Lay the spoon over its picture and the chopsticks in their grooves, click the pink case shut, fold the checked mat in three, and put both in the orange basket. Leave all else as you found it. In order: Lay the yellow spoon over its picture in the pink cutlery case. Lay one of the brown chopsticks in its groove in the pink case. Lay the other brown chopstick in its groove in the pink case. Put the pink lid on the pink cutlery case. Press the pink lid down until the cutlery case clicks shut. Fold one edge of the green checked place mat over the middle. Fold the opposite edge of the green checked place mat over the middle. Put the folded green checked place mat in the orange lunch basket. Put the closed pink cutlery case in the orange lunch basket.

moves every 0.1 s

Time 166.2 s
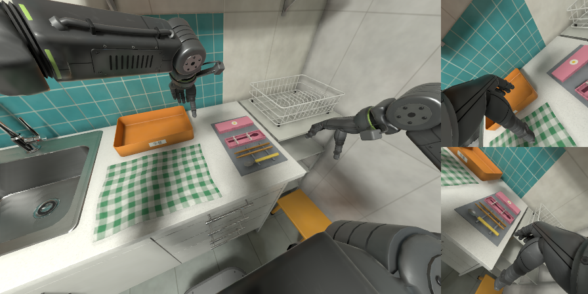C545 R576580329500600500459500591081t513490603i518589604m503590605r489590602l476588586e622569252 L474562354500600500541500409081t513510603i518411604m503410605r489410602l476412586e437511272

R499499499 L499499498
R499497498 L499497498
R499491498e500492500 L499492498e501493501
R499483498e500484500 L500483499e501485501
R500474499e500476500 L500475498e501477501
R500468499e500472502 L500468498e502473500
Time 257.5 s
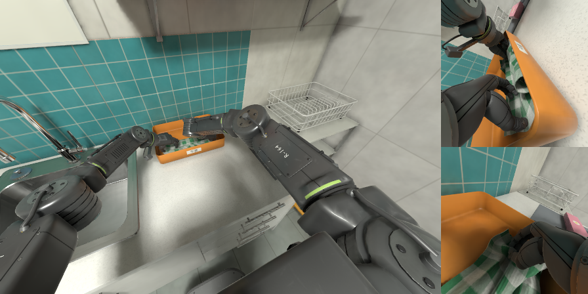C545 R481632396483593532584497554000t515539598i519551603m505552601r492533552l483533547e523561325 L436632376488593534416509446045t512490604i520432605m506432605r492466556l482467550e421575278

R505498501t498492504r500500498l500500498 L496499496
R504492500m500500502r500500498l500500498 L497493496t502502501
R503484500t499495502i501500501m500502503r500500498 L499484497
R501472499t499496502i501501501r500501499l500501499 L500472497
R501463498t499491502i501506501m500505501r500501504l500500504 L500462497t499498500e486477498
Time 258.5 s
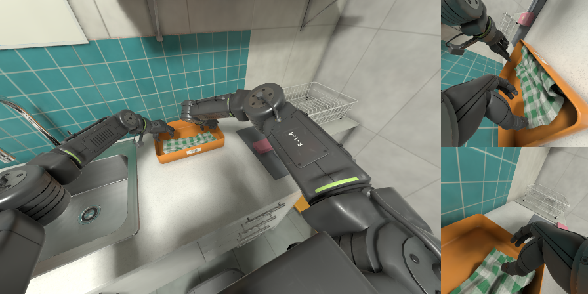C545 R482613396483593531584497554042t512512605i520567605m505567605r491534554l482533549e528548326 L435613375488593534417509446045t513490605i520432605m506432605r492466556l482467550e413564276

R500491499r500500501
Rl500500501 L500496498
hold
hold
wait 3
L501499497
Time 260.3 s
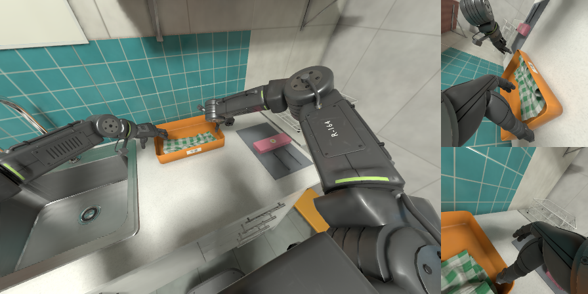C545 R503610394487596524562489577074t513496605i520583605m505583605r491534555l482533550e550540328 L430606357488593534417509446081t512510603i520413605m506411605r492466556l482467550e395557262

R555499491497477492500e571508489 L489488456
R555498492497477492500e570515485 L489487456
R555498492497476492500e568517480 L489487456e477488464
R555498492498476493500e565518475 L489487456e479488464
R555498492498476493500e560516471 L489488456
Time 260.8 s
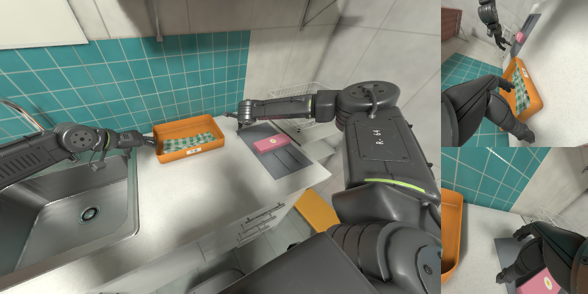C545 R526610391491598517531487594074t513496605i520583605m505583605r491534555l482533550e579544321 L426601340488593535417509446081t512510603i520411604m506411605r492466556l482467550e384552247

R555498492497476494500e554517469 L490489461
R554500492497476494500 L491491468
R551503493497476494500 L494494479
R546507494497476495500
R542511495496476495500
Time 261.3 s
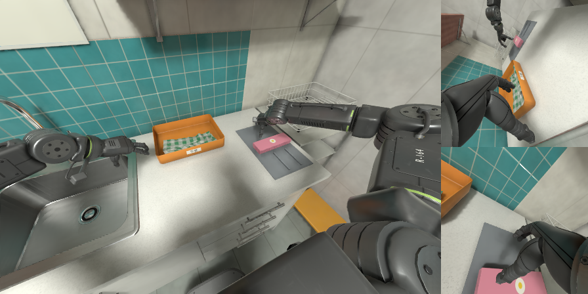C545 R547612389495599509496490599074t513496605i520583605m505583605r491534555l482533550e599550309 L423598330488593534417509446081t512510603i520411604m506411605r492466556l482467550e379550237

R539515495496476495500
R536518495496476495500
R534520495496476496500
R530519496496479496500
R525516497497482497500
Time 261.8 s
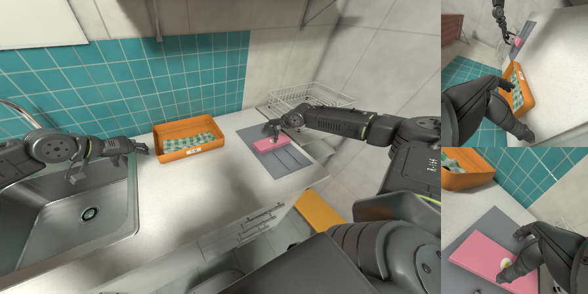C545 R561620387499600502464498593074t513496605i520583605m505583605r491534555l482533550e605553303 L423598330488593534417509446081t512510603i520411604m506411605r492466556l482467550e379550237

R516510497498488498500
R508504498499494499500
hold
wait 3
R499499499
hold
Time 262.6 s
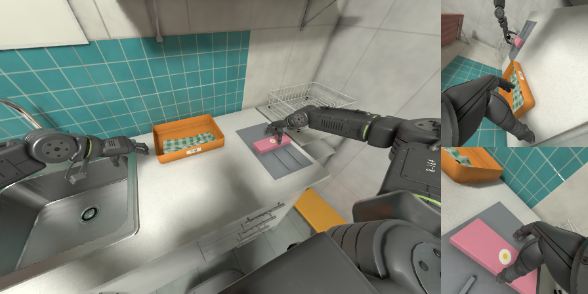C545 R564622387500600500457500590074t513496605i520583605m505583605r491534555l482533550e606554302 L423598330488593534417509446081t512510603i520411604m506411605r492466556l482467550e379550236

L499500499
hold
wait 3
R500507497
R501514497499499500500
R501519497
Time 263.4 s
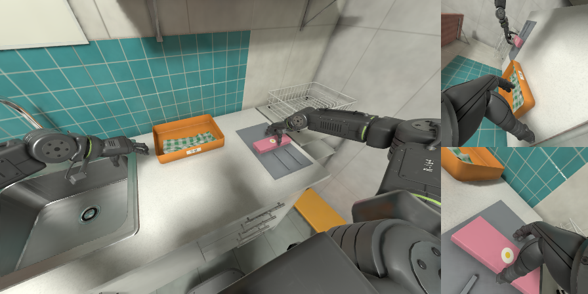C545 R565624387500600500457500590074t513496605i520583605m505583605r491534555l482533550e605554303 L423598330488593534417509446081t512510603i520411604m506411605r492466556l482467550e379550237

R501519497
R500513497
hold
R500501498
Rt500501500i500497500m500497500
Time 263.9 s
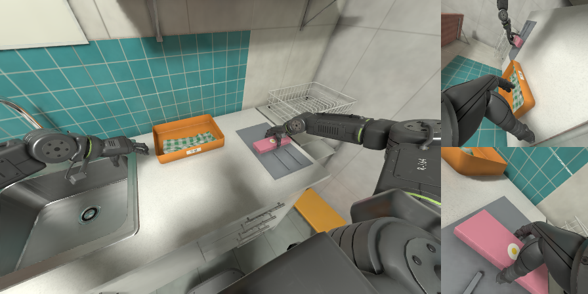C545 R565629386500600499456500590074t513496605i520583605m505583605r491534555l482533550e604555304 L423598330488593534417509446081t512510603i520411604m506411605r492466556l482467550e379550236

Rt500507500i500492500m500491500
Rt500511500i500489500m500489500
Ri500496500m500495500
Rt500502500
Rt500514500i499494500m500493499r500500498l500500498
Rt501526498i499487500m500487498
Rt501529497i499486500m500486498r500500497l501500498
R499497499t502531495i499483499m500483497l501501498
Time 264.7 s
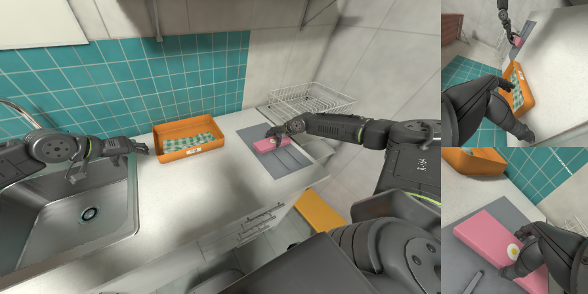C545 R565629386500600499456500590058t513504605i520574606m505574605r492534553l482533548e604555304 L423598330488593534417509446081t512510603i520411604m506411605r492466556l482467550e379550236

R499488499r500500498
R499475499r500500498l500500498
R498461498r500500498l500500498
R494452498
R479456498r500500498l500500498
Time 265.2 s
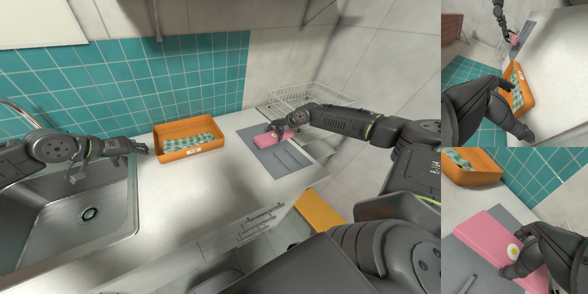C545 R564617386500600500456500590057t513504605i520574605m505574605r492534550l482534545e606554301 L423598330488593534417509446081t512510603i520411604m506411605r492466556l482467550e379550236

R461467499500501500500
R445481499
R435490500r500501498l500501499
R430496499e468488531
R429499499
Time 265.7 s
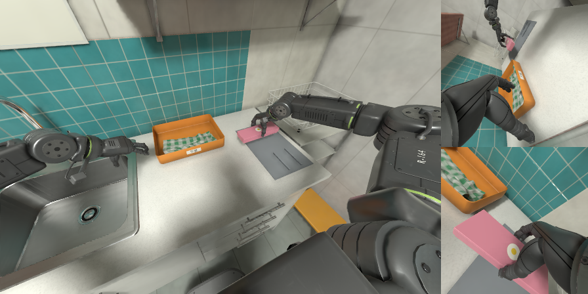C545 R540611386500600499457501590057t513504605i520574605m505574605r492535547l482535543e600551308 L423598330488593534417509446081t512510603i520411604m506411605r492466556l482467550e379550236

R429499498501501500500
R430500498
R429500498
R429500499e449494528
R429500499e445494526
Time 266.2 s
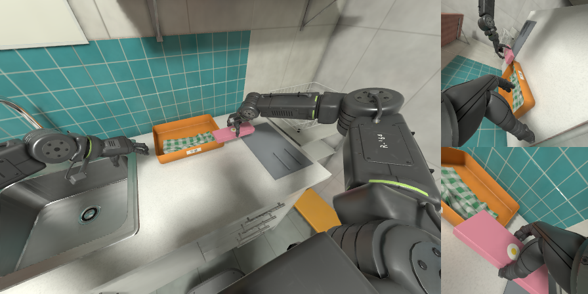C545 R511611386501600500458501591057t513504605i520574605m505574605r492535547l482535543e582547320 L423598330488593534417509446081t512510603i520411604m506411605r492466556l482467550e379550236

R429499499e443496523
R430499498500501500500e440498520
R430499498
R430500498
R430499499501501501500
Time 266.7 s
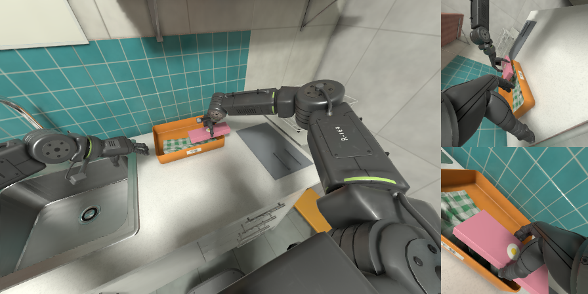C545 R482612386501600499459501591057t513504605i520574605m505574605r492535547l482535543e558547328 L423598330488593534417509446081t512510603i520411604m506411605r492466556l482467550e379550236

R433500499
R437499499e437509500
R448499498e446508497
R461499498e457507496
R478499499
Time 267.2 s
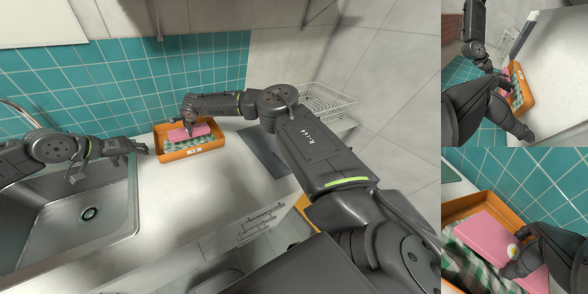C545 R460612386501600500460501592057t513504605i520574605m505574605r492535547l482535543e535549328 L423598330488593534417509446081t512510603i520411604m506411605r492466556l482467550e380550236

hold
R498499499
hold
hold
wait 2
R502498499
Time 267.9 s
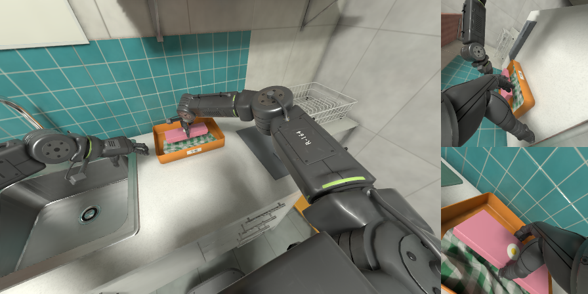C545 R458612386500600500460500592057t513504605i520574605m505574605r492535547l482535543e532550328 L423598330488593534417509446081t512510603i520411604m506411605r492466556l482467550e379550236

R503498499
hold
hold
hold
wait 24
R503507499
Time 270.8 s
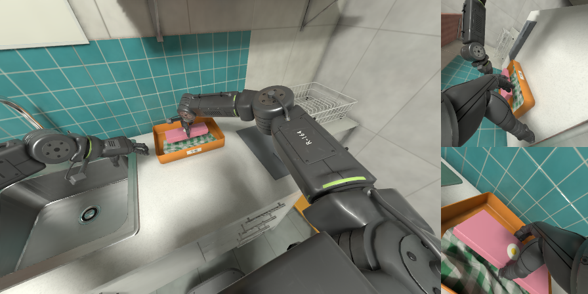C545 R458612386500600500460500592057t513504605i520574605m505574605r492535547l482535543e533550328 L423598330488593534417509446081t512510603i520411604m506411605r492466556l482467550e379550236

R504516499500501500500
R506526499
R506531499
R505529499
R504524498
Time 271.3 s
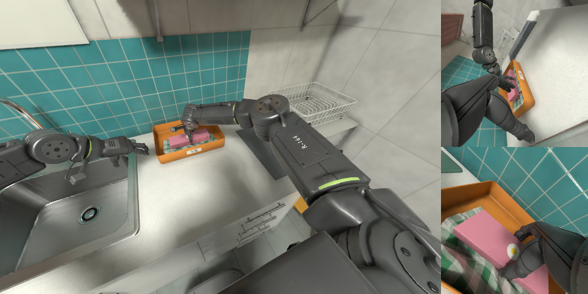C545 R460623386500600500460500592057t513504605i520574605m505574605r492535547l482535543e532556328 L423598330488593534417509446081t512510603i520411604m506411605r492466556l482467550e379550236

R503518498
R502514498t500523498i500488500m499488499r500501500
R502509498t500508500i500496500m500496500
Rt500499500i500501500m500501500r500499500
Rt500499500i500501500m500501500r500499500
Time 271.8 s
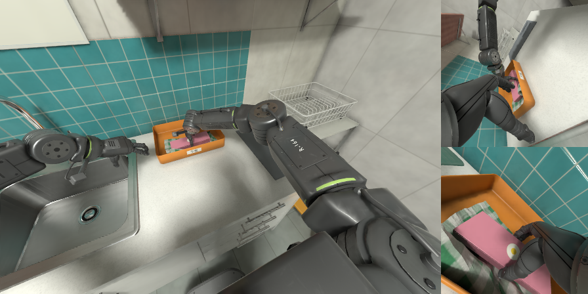C545 R460628386500600500460500592061t513502605i520575605m505575605r492535547l482535543e532559328 L423598330488593534417509446081t512510603i520411604m506411605r492466556l482467550e379550236

Rt500499500i500502500m500502500
Rt500498500i500502500m500502500
R501500499t500495500i500506500m500506500r500500501l500500501
Rm500505500r500498502l500499503
Ri500503500r500499505
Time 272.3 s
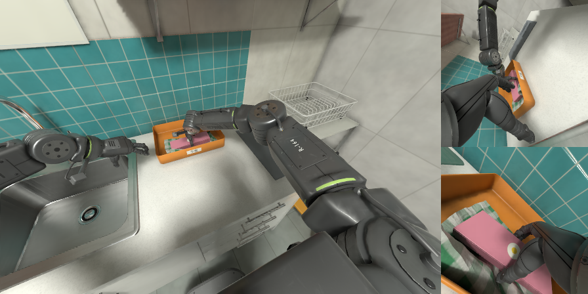C545 R460628386500600500460500592072t513497605i520582605m505581605r492533549l482534545e532559328 L423598330488593534417509446081t512510603i520411604m506411605r492466556l482467550e379550236

Rr500500504l501498503
R501497499r500500503l501499503
R501488499r500500502l501499502e499493500
R501477499r500500502e501486501
R502463498l500500502e504478501
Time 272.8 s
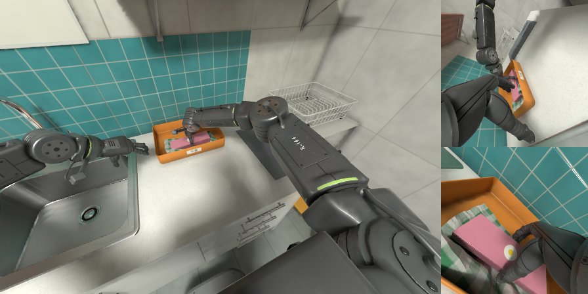C545 R460624386500600500461500592073t513496605i520582606m505582605r492533554l482532548e532557328 L423598330488593534417509446081t512510603i520411604m506411605r492466556l482467550e379550236

R504453496t500497500i500503500m500503500r500500501l500500501
R511449489t500493499i500506499m500508500r500500501l500500501
R520451482i500506499
R531458472
R540465465e552471496
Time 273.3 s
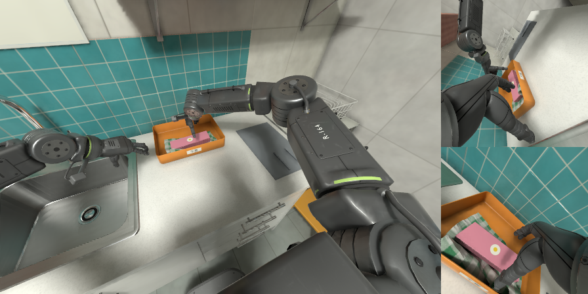C545 R467605380500600501461499592081t513490603i520589604m505589605r492533555l482532550e543545328 L423598330488593534417509446081t512510603i520411604m506411605r492466556l482467550e379550236

R544471461e553474493
R543475461
R536480467
R527485475
R517491484
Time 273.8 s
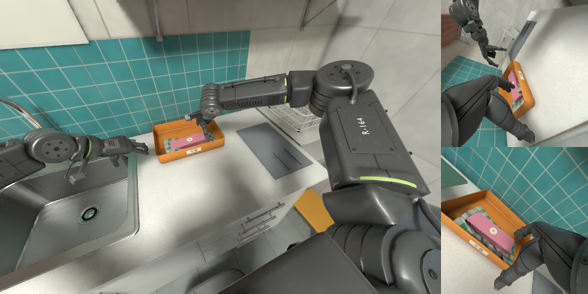C545 R482596367500600501461499592081t513490603i520589604m505590605r492533555l482532550e562536326 L423598330488593534417509446081t512510603i520411604m506411605r492466556l482467550e379550236

hold
hold
hold
hold
hold
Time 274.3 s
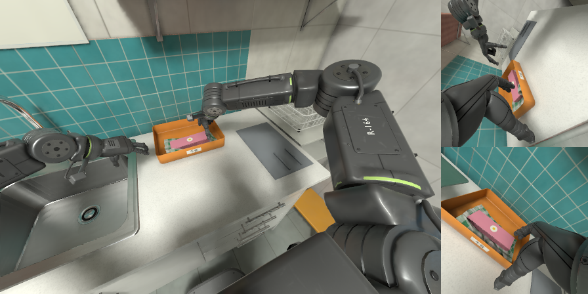C545 R483595366500600500461500592081t513490603i520589604m505590605r492533555l482532550e565536325 L423598330488593534417509446081t512510603i520411604m506411605r492466556l482467550e379550236

hold
hold
hold
hold
hold
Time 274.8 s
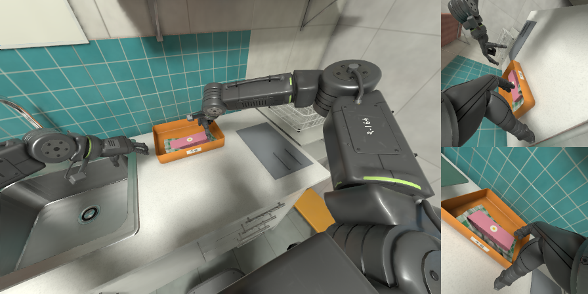C545 R483595366500600500461500592081t513490603i520589604m505590605r492533555l482532550e565536325 L423598330488593534417509446081t512510603i520411604m506411605r492466556l482467550e379550236

done
